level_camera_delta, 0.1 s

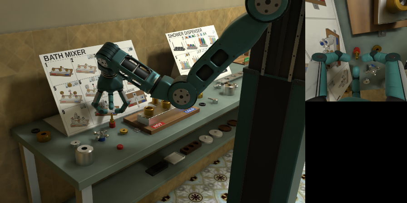R -146 466 1025, 0 100 0, 13 0 -99, 30, tips 0 -23 136, 20 12 136, -20 12 136. Base. Camera 526, 0 38 92, 100 -1 0

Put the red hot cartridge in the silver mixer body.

R501521500500501500501t500500499i500500500m500500500 B500500500
